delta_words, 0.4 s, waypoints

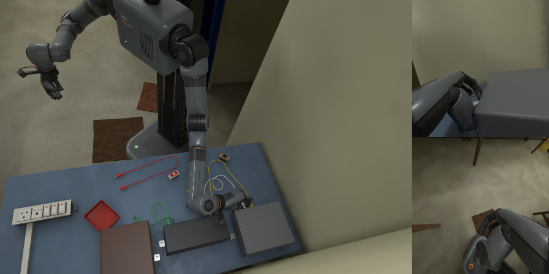R -518 880 704, 39 83 -41, -60 56 57, 6, tips 17 30 108, 25 62 109, 6 44 75, -13 40 67. L 323 1000 305, 63 77 -12, -63 41 -65, 0, tips 13 -35 107, 25 -55 110, 6 -45 63, -14 -43 56. Base. Camera 1049, 13 83 54, 99 -15 0

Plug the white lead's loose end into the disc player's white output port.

R near 1 tipaway 0 close 1t500500500i500500500m500500500r500500500 L right 1 down 1 near 8 tipnear 5 tipright 2t508481489i498521483m500500500r500500500 B500500500
